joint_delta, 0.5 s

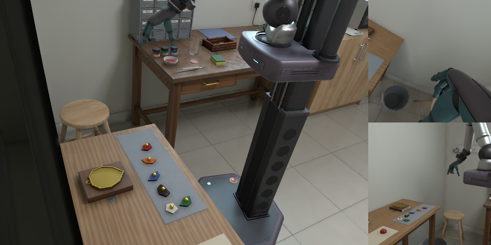R joints 20 26 -20 124 -86 -29 59, 433 -185 277, 0 0 -100, 100 0 0, 80, tips 15 -12 123, 17 106 124, 4 61 109, -12 62 113, -26 76 109. Torso joints 875. Camera 699 938 721, -29 -77 -57, -96 27 11

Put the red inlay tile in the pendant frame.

R500500500500500500500490t500500500i498498500m502482466r503479453l504463451
